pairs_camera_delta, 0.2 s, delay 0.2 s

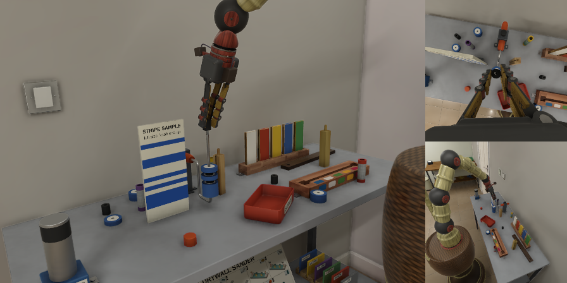R -14 -61 942, -21 86 47, 68 -22 70, 22. Camera 442, -4 -97 -25

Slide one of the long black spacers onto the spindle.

position x=+1 y=+10 z=+3 grip=-5
